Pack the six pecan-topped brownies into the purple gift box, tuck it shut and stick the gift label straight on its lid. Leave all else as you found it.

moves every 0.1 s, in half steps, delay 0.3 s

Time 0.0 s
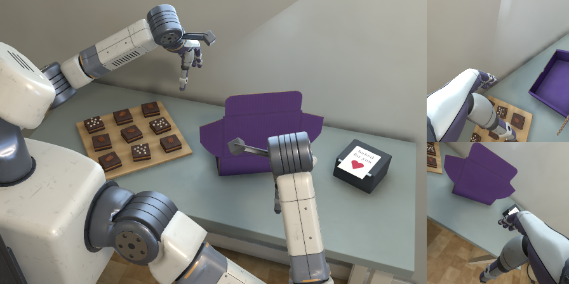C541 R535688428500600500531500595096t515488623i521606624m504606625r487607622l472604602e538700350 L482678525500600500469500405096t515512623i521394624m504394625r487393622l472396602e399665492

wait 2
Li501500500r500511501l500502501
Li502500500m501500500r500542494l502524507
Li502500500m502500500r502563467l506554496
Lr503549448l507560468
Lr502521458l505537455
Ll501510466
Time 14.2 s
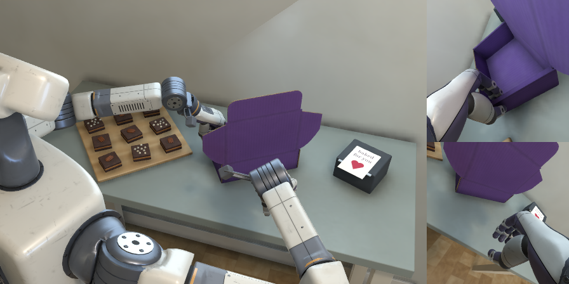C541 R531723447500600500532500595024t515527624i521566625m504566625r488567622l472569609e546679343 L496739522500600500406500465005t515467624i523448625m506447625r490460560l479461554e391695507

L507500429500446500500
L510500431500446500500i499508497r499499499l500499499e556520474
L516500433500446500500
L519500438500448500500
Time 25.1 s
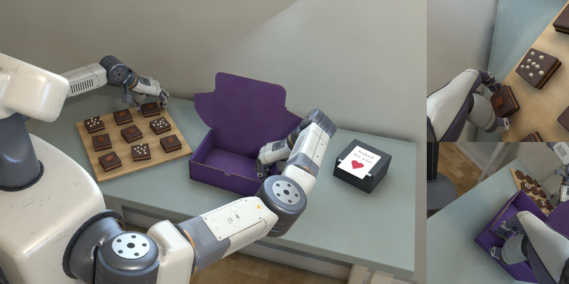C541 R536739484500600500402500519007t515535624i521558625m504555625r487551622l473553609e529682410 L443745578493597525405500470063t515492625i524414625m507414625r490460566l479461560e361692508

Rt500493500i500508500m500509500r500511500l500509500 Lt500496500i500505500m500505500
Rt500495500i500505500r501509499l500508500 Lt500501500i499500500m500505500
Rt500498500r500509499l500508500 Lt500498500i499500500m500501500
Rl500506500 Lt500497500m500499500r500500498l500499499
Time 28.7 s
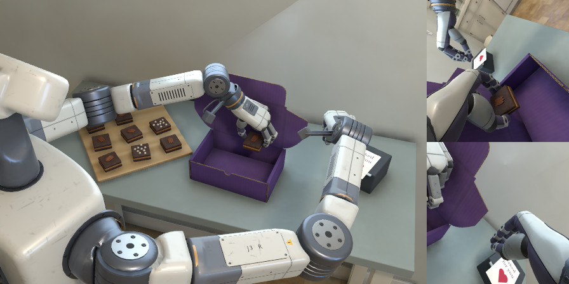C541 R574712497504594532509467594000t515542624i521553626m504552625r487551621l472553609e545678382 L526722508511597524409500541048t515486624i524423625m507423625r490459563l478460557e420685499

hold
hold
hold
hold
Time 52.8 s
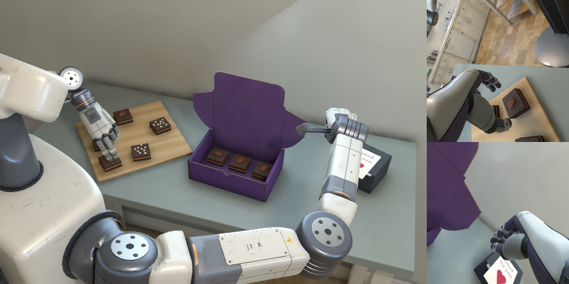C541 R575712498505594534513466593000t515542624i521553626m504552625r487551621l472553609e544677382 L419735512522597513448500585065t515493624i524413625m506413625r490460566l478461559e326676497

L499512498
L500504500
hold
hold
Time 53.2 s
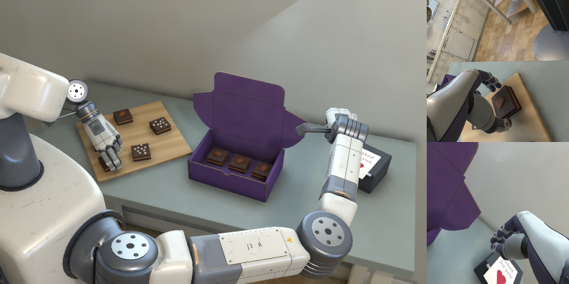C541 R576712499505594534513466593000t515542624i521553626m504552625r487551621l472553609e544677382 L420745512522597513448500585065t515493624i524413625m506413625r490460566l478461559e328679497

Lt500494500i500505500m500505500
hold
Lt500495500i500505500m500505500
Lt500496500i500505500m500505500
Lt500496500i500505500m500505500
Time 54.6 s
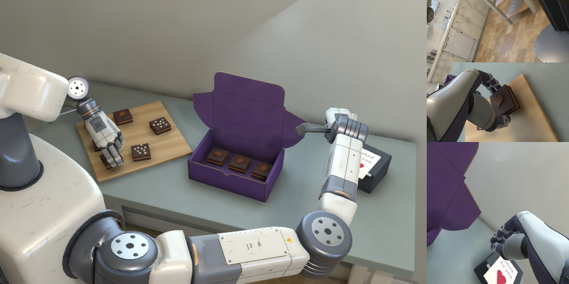C541 R575712499505594534513466593000t515542624i521553626m504552625r487551621l472553609e544677382 L423739512522597514448500585050t515486624i523421625m506421625r490459563l479461557e328679498

L609464480500478500500e579520535
L611470479500478500500e585518534
L611478479500480500500t500497500m500502500e590516531
L613482480502480499500e597516526
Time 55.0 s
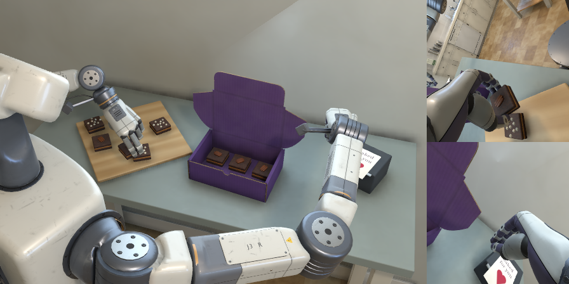C541 R576712499505594534513466593000t515542624i521553626m504552625r487551621l472553609e544677382 L440727509520597516439500579050t515486624i523421625m506421626r490459563l479461557e338682503

L615486479502480499500
L613488480502480499500
L612492478499480498500
L612492478499480498500
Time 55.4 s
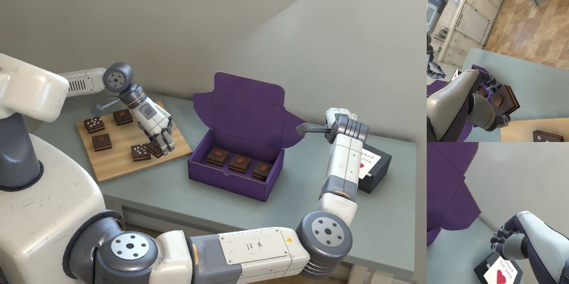C541 R576712498505594534513466593000t515542624i521553626m504552625r487551621l472553609e544677382 L461723505517597519429499570049t515486625i523422626m506422626r491459562l479461557e355685509

L615494479502480499500
L613496480502480499500
L615498479502480499500e607494488
L613502480499480498500t499497500i501502500m500502499
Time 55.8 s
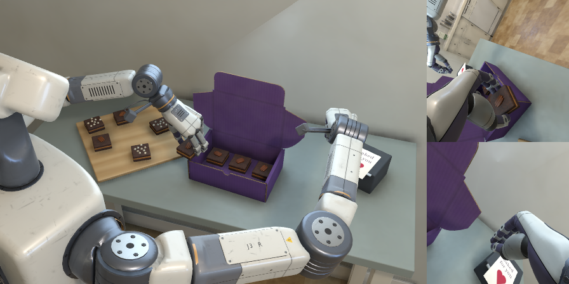C541 R575712499505594534513466593000t515542624i521553626m504552625r487551621l472553609e544677382 L483722501515597520420500560049t515485625i523422626m506422626r491459562l479461557e376687511

L615502479502480499500
L613504480502480499500
L589502482502484499500
L549502492
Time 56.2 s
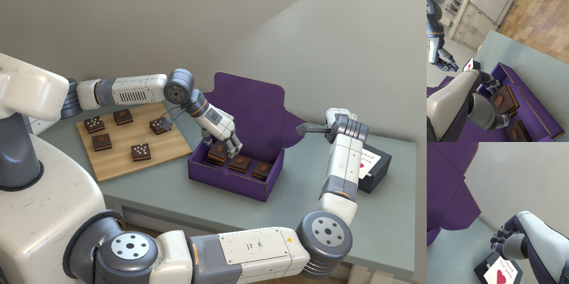C541 R576712498505594534513466593000t515542624i521553626m504552625r487551621l472553609e544677382 L505722497512597522413499549048t515485625i524422626m506422625r491459562l479461557e397687509

L513500499
hold
hold
hold
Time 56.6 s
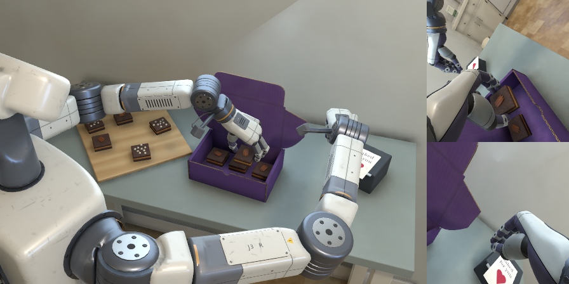C541 R576712498505594534513466593000t515542624i521553626m504552625r487551621l472553609e544677382 L520722494509597524409499541048t514485625i524423626m506422625r491459562l479461557e413686503

hold
L502500499500498500500
hold
Lt501497500i499501500
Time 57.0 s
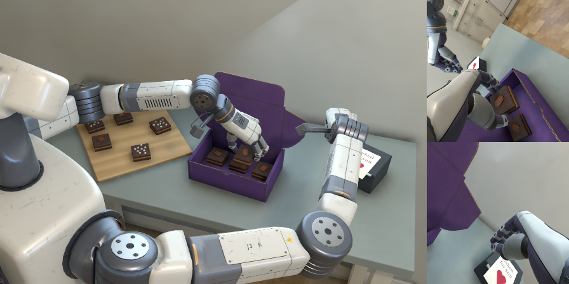C541 R576712498505594534513466593000t515542624i521553626m504552625r487551621l472553609e544677382 L519722494510597524409499541047t514485625i524423626m506422625r491459562l479461557e413686503

hold
hold
L499542498499502498500
L498582497
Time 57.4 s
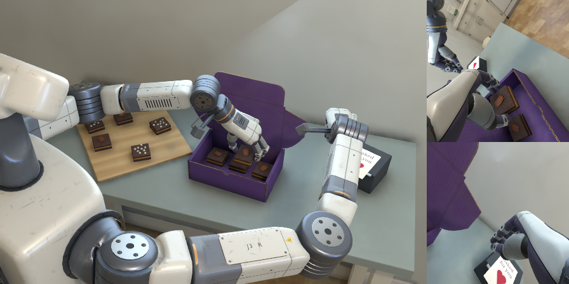C541 R575712498505594534513466593000t515542624i521553626m504552625r487551621l472553609e544677382 L519722494510597524408499540047t515485625i524422626m506422625r491459562l479461557e413686503

L496610498
L500596500
L500578500e497530488
L500556500
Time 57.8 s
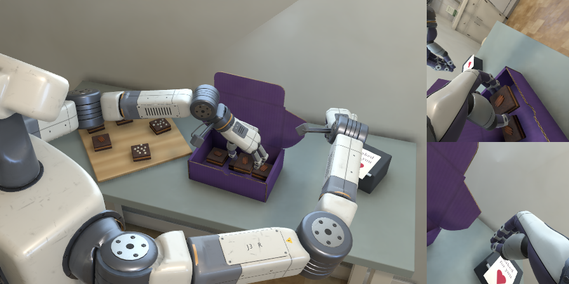C541 R575712498505594534513466593000t515542624i521553626m504552625r487551621l472553609e544677382 L519732494511597523409500541047t515485625i524422626m506422625r491459562l479461557e412690502

L500534500
L500520500
Lt500499500i500501500m500501500
Lt500501500i500499500m500499500
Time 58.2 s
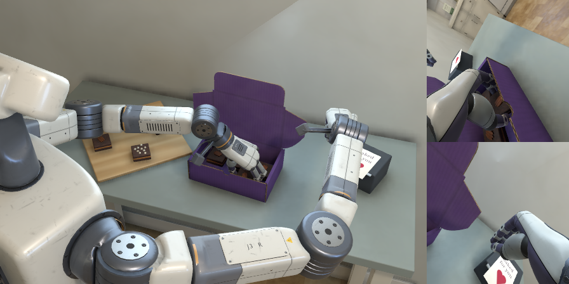C541 R576712498505594534513466593000t515542624i521553626m504552625r487551621l472553609e544677382 L519746494511597523409500541047t515485625i524422626m506422625r491459562l479461557e412696500

Lt500504500i500496500m500496500
Lt500505500i500494500m500494500
Lt500506500i500494500m500494500r500500502l500500501
Lt500504500l500500502
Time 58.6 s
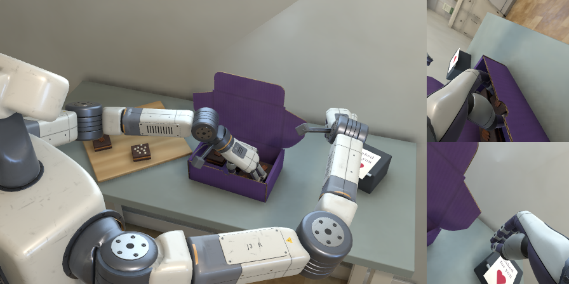C541 R575712498505594534513466593000t515542624i521553626m504552625r487551621l472553609e544677382 L519747494511597524409500541049t515486625i524422626m506422625r491459562l479461557e412698499

hold
Lr500500502
Ll500500501
L500496500t500500499
L498478501
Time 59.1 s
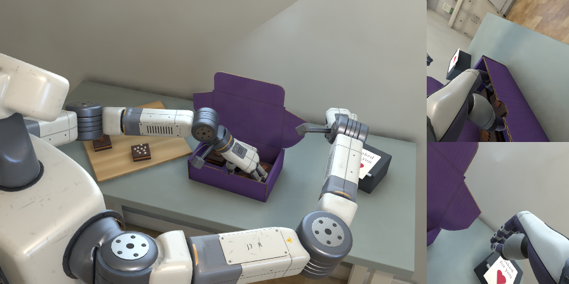C541 R575712498505594534513466593000t515542624i521553626m504552625r487551621l472553609e544677382 L519747494511597523409500541062t515492625i524415626m507415625r491459565l479461559e412698499

L490458503
L462460518
L430476532
L408498540500496500500
L409512539500492500500
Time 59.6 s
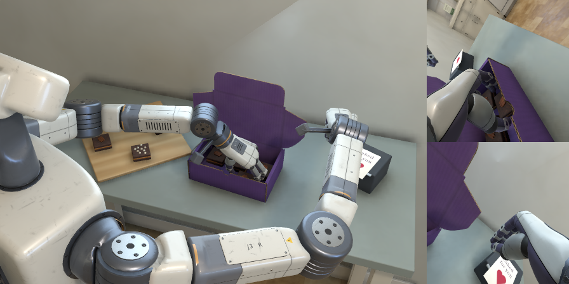C541 R576712498505594534513466593000t515542624i521553626m504552625r487551621l472553609e544677382 L518742494511597523409500541061t515492624i524415626m507415625r491459566l478461559e411696500

L439528527500492500500
L477536509
L516528491e515506494
L536514483
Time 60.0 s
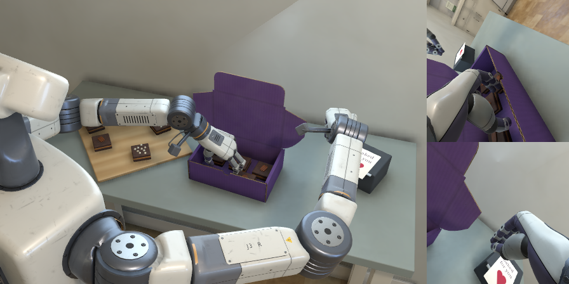C541 R575712499505594534513466593000t515542624i521553626m504552625r487551621l472553609e544677382 L502742501510596524407501538062t515492624i524415626m507415625r491459566l478461559e396696506

L546502480
L543502479
L527500486
L513500495
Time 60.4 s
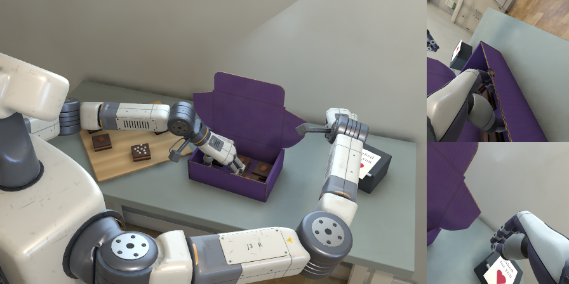C541 R576712498505594534513466593000t515542624i521553626m504552625r487551621l472553609e544677382 L505746500510597524407501537061t515492624i524415626m506415625r491459566l478461559e396698505

hold
hold
hold
L495476503
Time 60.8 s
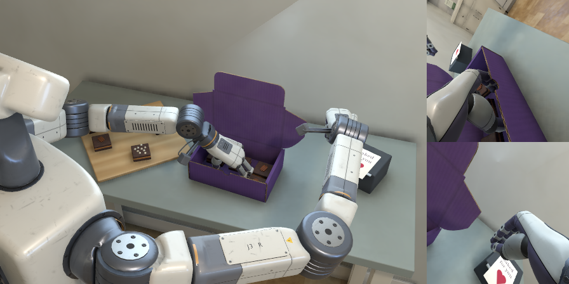C541 R576712498505594534513466593000t515542624i521553626m504552625r487551621l472553609e544677382 L510747498510597524407500537061t515492624i524415626m506415625r491459566l478461559e402698503

L485450506499498503500
L470420513
L453412519
L428418528500496500500
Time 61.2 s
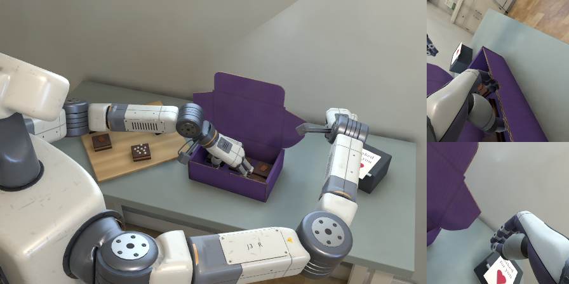C541 R576712498505594534513466593000t515542624i521553626m504552625r487551621l472553609e544677382 L509744498510597524407500537062t515492624i524415626m506415625r491459566l478461559e402698503

L409438535500490500500t500502500i500497499m500497500
L395456539500484500500e398474523
L393468540500478500500i500498500e394476516
L390476542498476501500e391476508
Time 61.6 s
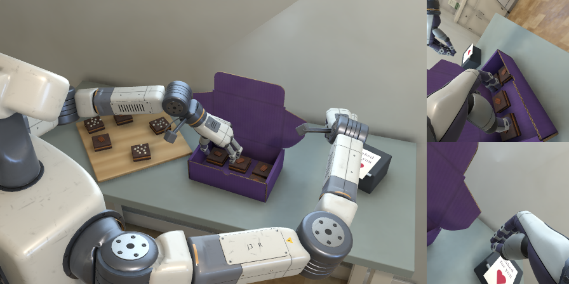C541 R576712498505594534513466593000t515542624i521553626m504552625r487551621l472553609e544677382 L499729502509597524406500535062t515492624i524415626m506415625r491459566l478461559e394691508

L390484542498474501500
L387490541498476501500
L387494541500476500500
L388496543501476502500
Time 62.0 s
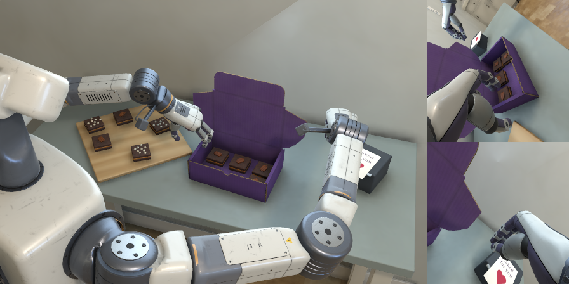C541 R576712498505594534513466593000t515542624i521553626m504552625r487551621l472553609e544677382 L478723510506597525402500521066t515493624i524412625m507412625r491459566l478461559e374687512

L386500544501474502500
L386504544501474502500
L387506541500474500500
L387510541498476501500
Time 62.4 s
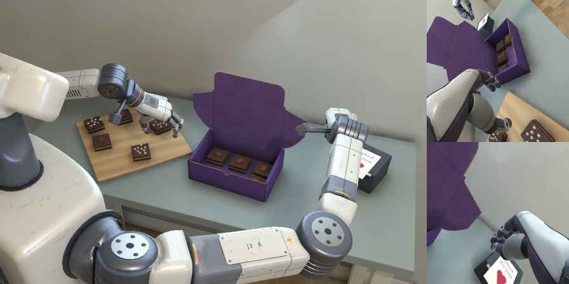C541 R575712499505594534513466593000t515542624i521553626m504552625r487551621l472553609e544677382 L456721518501597526400500505066t515493624i524412625m507412625r491459566l478461559e353683509

L388514543498476501500
L390520542500476500500
L392526541500474500500
L399540537500476500500
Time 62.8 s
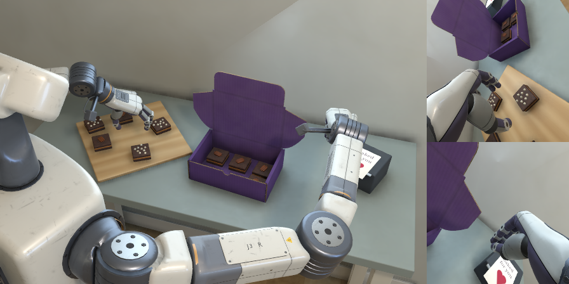C541 R575712498505594534513466593000t515542624i521553626m504552625r487551621l472553609e544677382 L434723526497597526401500488066t515493624i524412625m507412625r491459566l478461559e333676501

L409550535500476500500
L443540522501484502500
L474518511
hold
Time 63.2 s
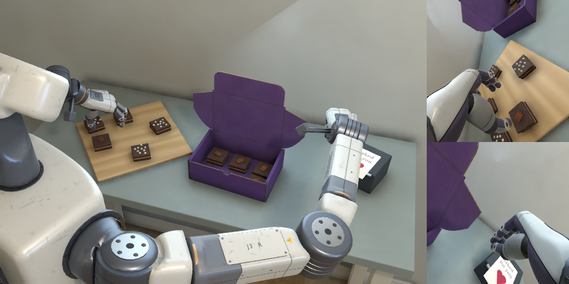C541 R575712498505594534513466593000t515542624i521553626m504552625r487551621l472553609e544677382 L414729533493597525404500473066t515493624i524412625m506412625r491459566l478461559e318667492

hold
hold
L502530499t500499500i500501500m500501500
L504560500499502498500
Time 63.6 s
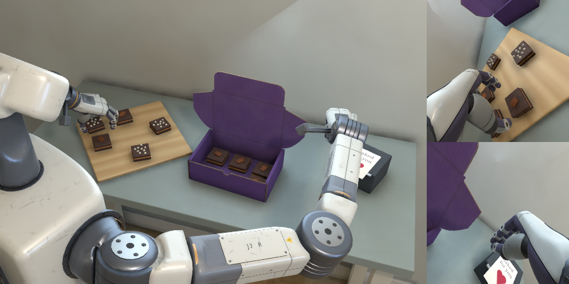C541 R576712498505594534513466593000t515542624i521553626m504552625r487551621l472553609e544677382 L409732535491597525405500467066t515493624i524412625m506412625r491459566l478461559e315664489

L504570500
L503552501m500501500
L500530500
L499518498
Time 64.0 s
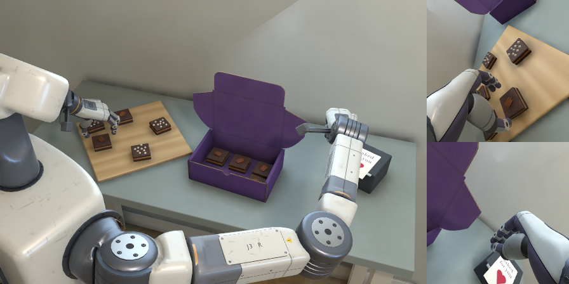C541 R575712498505594534513466593000t515542624i521553626m504552625r487551621l472553609e544677382 L409739535492597524405500468065t515493624i524413625m506413625r491459566l478461559e316666490

hold
hold
hold
L500500500t500494500i500505500m500505500
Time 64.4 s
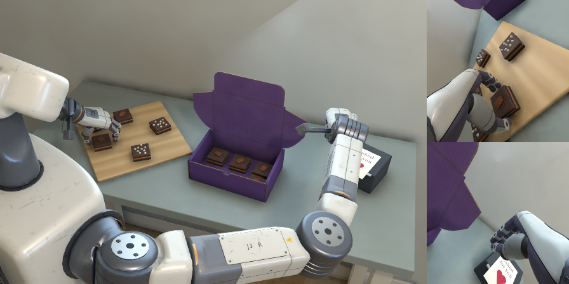C541 R575712498505594534513466593000t515542624i521553626m504552625r487551621l472553609e544677382 L409745535492597524405500468064t515493624i524413625m506414625r491459566l478461559e318668491

hold
Lt500494500i500505500m500505500
Lt500495500i500505500m500505500
Li500505500m500505500
Lt500500501i500501500m499500500
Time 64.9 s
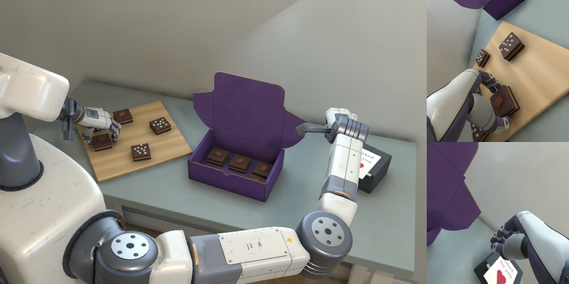C541 R575712498505594534513466593000t515542624i521553626m504552625r487551621l472553609e544677382 L409745535492597524405500468056t515489624i524417625m506417625r491459566l478461559e318669491

Lt500497500m500500499r499500499l501500499
Lr499500498l501500498
L508480498i500501500m500502500
L525440492r500500498l500500498
L553414483500508500500i500502500
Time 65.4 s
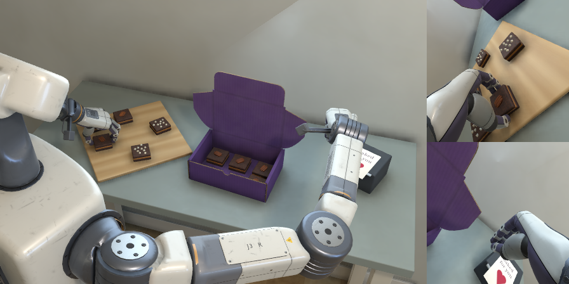C541 R576712498505594534513466593000t515542624i521553626m504552625r487551621l472553609e544677382 L409745535492597524405500468051t515486624i524420625m506420625r490459565l479461559e318669491

L576416471500518500500t501497500
L595434465500524500500e548528539
L603452462500526500500e565532547
L609464461500528500500e576538550
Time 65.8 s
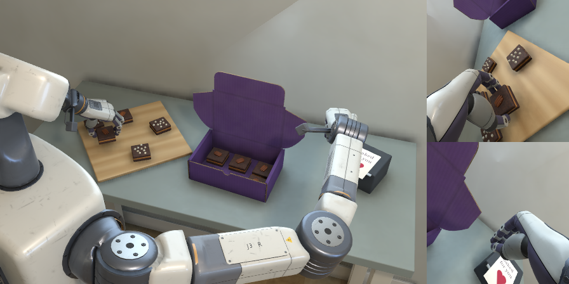C541 R575712498505594534513466593000t515542624i521553626m504552625r487551621l472553609e544677382 L415734533493597525404500471050t515486624i524421626m506421625r490459563l479461557e318668491

L611472460500528500500
L613476459500528500500
L613482459500528500500
L613486459499528498500
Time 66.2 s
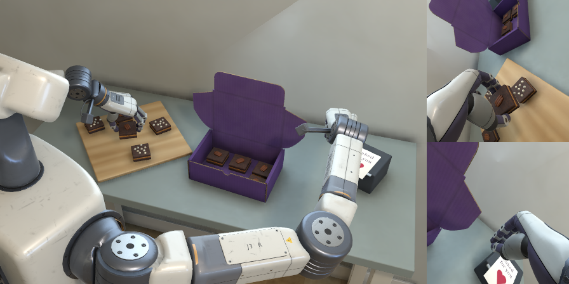C541 R575712499505594534513466593000t515542624i521553626m504552625r487551621l472553609e544677382 L435725526497597526401500488050t516485624i524421626m506421625r490459563l479461557e329674500

L613490459499528498500
L613492459500528500500t499497500i500502500m500502500
L615494458500528500500e613516519
L615498458500528500500e615508514
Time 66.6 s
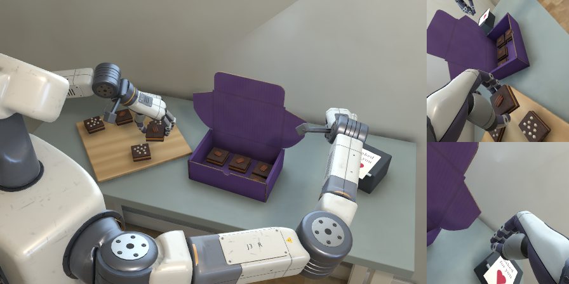C541 R576712499505594534513466593000t515542624i521553626m504552625r487551621l472553609e544677382 L457722518502597525400500507049t516485624i524421626m506421625r490459563l479461557e348682508

L615498458501526497500
L613500459502526499500
L615502458499528498500
L592502467500522500500
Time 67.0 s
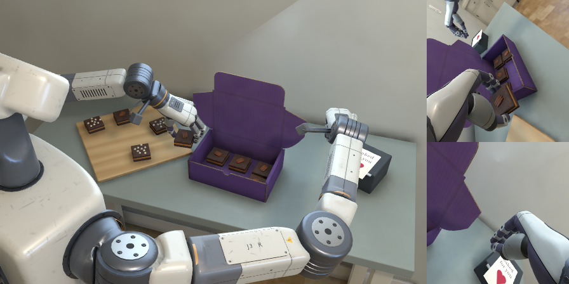C541 R576712498505594534513466593000t515542624i521553626m504552625r487551621l472553609e544677382 L479721510506597524403500525048t515485625i524421626m506421625r490459563l479461557e370685512

L550502482
L512500497502504499500
L497500502
hold
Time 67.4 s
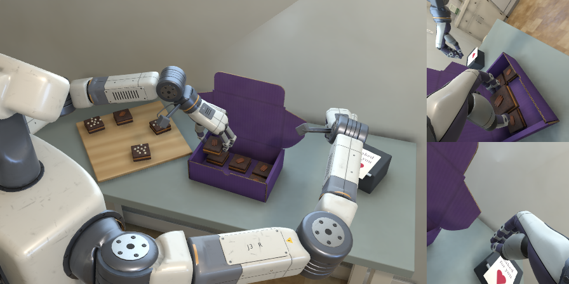C541 R576712498505594534513466593000t515542624i521553626m504552625r487551621l472553609e544677382 L499721503510597523408500540048t515485625i524421626m506422625r490459563l479461557e391687510

hold
hold
L500544500500498500500
L498586501
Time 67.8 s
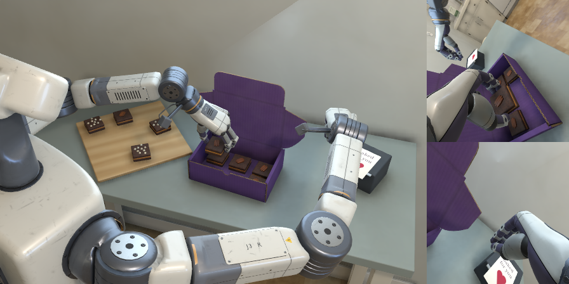C541 R575712499505594534513466593000t515542624i521553626m504552625r487551621l472553609e544677382 L499721503511597523409500541048t515485625i524422626m506422625r490459563l479461557e393687510

L498612501
L501596502e496536486
L502578499
L500556500
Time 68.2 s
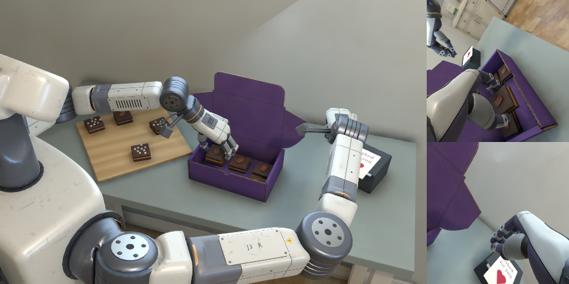C541 R575712498505594534513466593000t515542624i521553626m504552625r487551621l472553609e544677382 L499732503510597523408500540048t515485625i524422626m506422625r490459563l479461557e392690509

L499534498
L500518500
L500508500t500499500m500501500
Lt500501500i500499500m500499500
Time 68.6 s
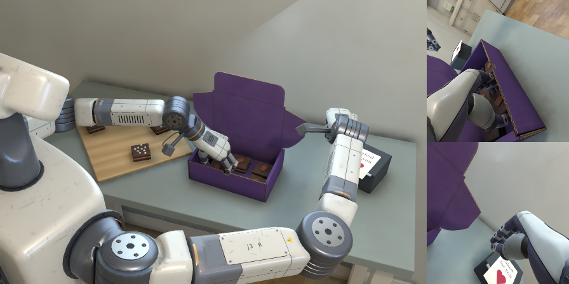C541 R576712498505594534513466593000t515542624i521553626m504552625r487551621l472553609e544677382 L500746503510597523408500540048t515485625i524422626m506422625r490459563l479461557e392696506

Lt500503500i500496500m500496500
Lt500505500i500494500m500494500
Lt500506500i500495500m500495500r500500501l500500501
Lr500500502l500500502
